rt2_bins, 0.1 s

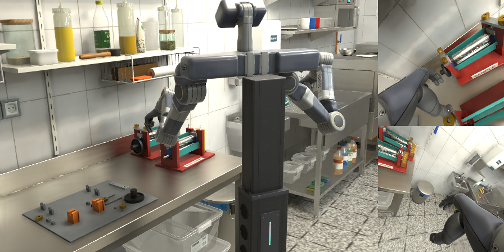R 283 -461 362, 0 0 -100, 100 1 0, 70, tips 15 4 124, 24 89 126, 6 89 125, -10 41 65, -22 39 59. L 640 211 195, 0 0 -100, -84 -55 0, 61, tips 18 -9 125, 24 -84 125, 6 -85 125, -10 -40 66, -21 -39 59. Base. Camera -1358 740 768, 91 -33 -26, -35 -94 -3

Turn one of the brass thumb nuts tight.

0 128 128 128 128 128 128 68 128 128 128 128 128 128 128 128 128 128 128 128 128 128 128 128 128 128 128 128 128 60 127 123 128 128 130 128 128 130 128 128 128 128 128 128 128 128 128 128
